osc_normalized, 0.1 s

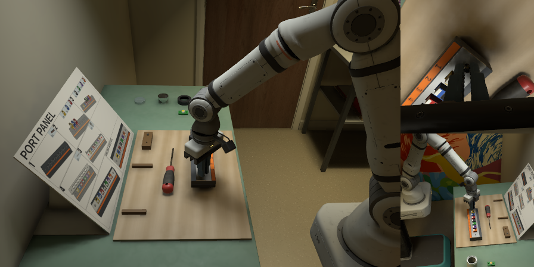R 469 -217 63, -1 0 -100, 71 70 0, 8. Base. Camera 529 409 674, -6 -80 -60, -100 5 3

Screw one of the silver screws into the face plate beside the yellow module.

[0.000, 0.000, -0.003, 0.000, 0.000, 0.000, 1.00, 0.000, 0.000, 0.000]
